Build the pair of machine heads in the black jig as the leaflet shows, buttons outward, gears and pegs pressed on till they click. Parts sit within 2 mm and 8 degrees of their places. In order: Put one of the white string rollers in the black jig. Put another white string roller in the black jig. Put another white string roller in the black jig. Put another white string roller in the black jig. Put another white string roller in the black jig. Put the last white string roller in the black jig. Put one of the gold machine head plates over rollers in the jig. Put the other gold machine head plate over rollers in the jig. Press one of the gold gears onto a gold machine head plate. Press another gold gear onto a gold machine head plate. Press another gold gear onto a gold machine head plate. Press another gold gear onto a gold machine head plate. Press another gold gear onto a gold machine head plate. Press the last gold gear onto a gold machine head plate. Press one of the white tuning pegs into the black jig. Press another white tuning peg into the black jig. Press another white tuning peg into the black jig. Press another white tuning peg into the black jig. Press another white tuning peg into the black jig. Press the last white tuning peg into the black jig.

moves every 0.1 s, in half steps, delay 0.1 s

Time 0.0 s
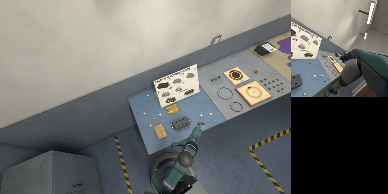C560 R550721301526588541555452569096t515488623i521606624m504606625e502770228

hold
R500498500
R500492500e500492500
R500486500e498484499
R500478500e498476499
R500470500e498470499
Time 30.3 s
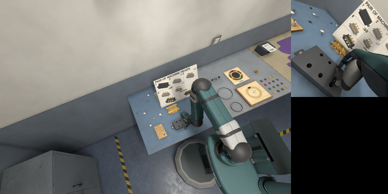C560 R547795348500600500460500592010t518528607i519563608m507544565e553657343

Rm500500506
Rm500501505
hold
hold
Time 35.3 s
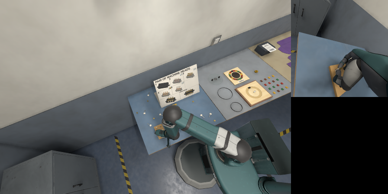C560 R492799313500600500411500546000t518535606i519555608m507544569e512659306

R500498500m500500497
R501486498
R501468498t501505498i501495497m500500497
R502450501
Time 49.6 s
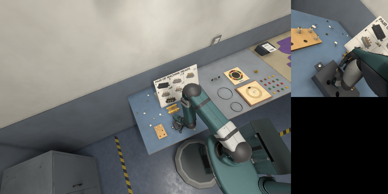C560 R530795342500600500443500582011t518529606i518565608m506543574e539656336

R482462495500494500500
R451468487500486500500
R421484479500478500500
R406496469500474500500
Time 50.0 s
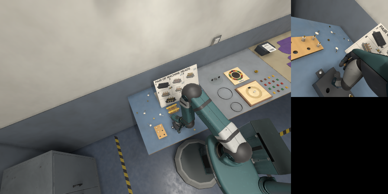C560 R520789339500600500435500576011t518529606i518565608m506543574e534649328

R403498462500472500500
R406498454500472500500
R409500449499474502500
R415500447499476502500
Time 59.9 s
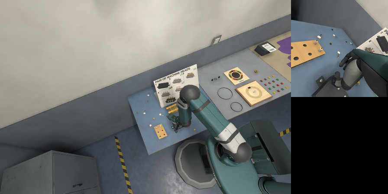C560 R513789340501600500432501573011t518529607i517565608m506543574e532648326

R404500475502478501500
R417502474499482502500
R442508479499488502500
R467516485500492500500
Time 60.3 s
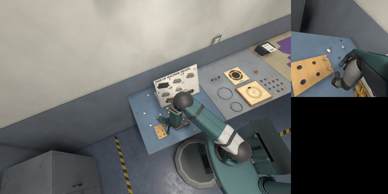C560 R496790336500600500422500563011t518529607i517565608m506543574e524649318

R484516492
R495512497
R499506497
R498502499
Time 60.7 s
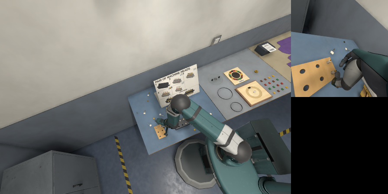C560 R494793335500600500421500561011t518529607i517565608m506543574e522652318

hold
R500500500
hold
R500508500
R500518500
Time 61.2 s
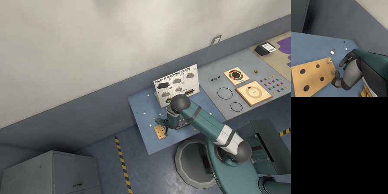C560 R494793335500600500421500561011t518529607i517565608m506543574e522652317

R500522500
R501524498
R500520500
R500514500
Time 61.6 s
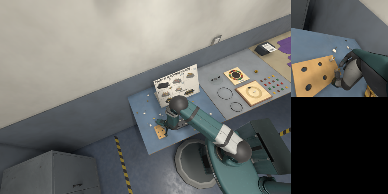C560 R494798335500600500421500561011t518529607i517565608m506543574e521656318

R500506500
hold
Rt500504500i501495500
hold
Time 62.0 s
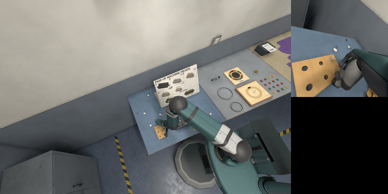C560 R494799335500600500421500561010t518529607i517565608m506543574e520658319

Ri501495500
Rt500502500i501495500
Rt500502500i500495500
Rt500502500i500495500
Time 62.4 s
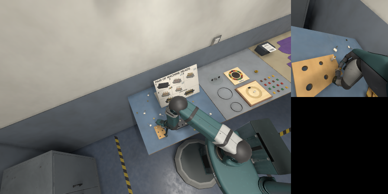C560 R494799335500600500421500561003t518533607i519559608m506543574e520658319

Rt500503500i500495500
Rt500500499i500499499
Rt500502498i500497498m500500499
Rt500504496i501496496m500500497
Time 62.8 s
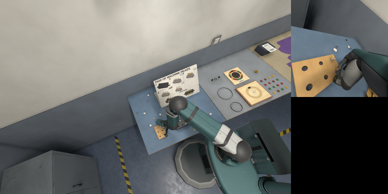C560 R494799335500600500421500561001t518534607i518556608m506543574e520658319

Rt501505497i501495497
Rt501506498i501494498m500500497
Ri501494498m500500497
Rm500500497
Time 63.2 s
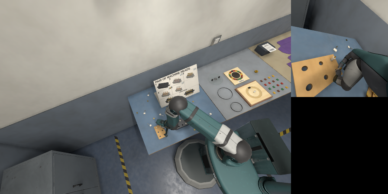C560 R494799335500600500421500561000t518535606i519555608m506543571e520658319

Ri501494497m500500497
R501498498
R500486500m500500497
R500468500
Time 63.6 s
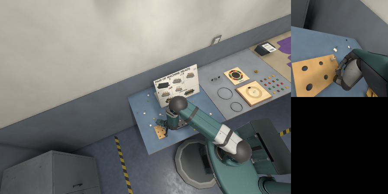C560 R494799335500600500421500561000t518535606i519555608m507543567e520658319

R503448499m500500497
R511438502500502500500
R544452510500510500500
R580472517500516500500t500505498m500501499
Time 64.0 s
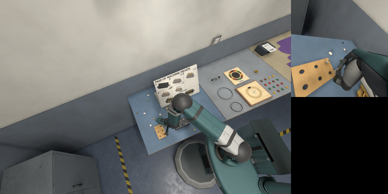C560 R498787335500600500423500564000t518535606i519555608m507543564e526646318

R600488516500520500500
R605498512500524500500
R608502507500524500500
R608500500501524498500
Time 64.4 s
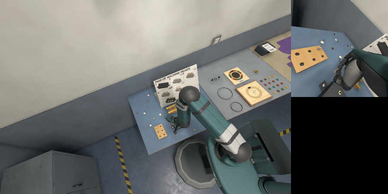C560 R520785338499600500435500576000t517535606i519555608m507544563e535645327

R605500493500524500500
R596502489500522500500
R570510489501516498500
R543518493499510497500
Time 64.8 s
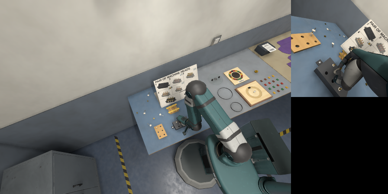C560 R538785336499600500447499585000t517535606i519555608m507544563e542648334

R521518497
R507512500
R502506501
R502502501
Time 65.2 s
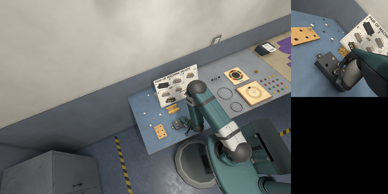C560 R542789335500600500450500586000t517535606i519555608m507544563e545653338

hold
hold
R499504502
R497506501
R497508501
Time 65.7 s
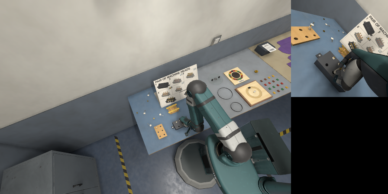C560 R542789335500600500450500586000t517535606i519555608m507544563e545653338

R500508500
R500506500
R500506500
R500506500
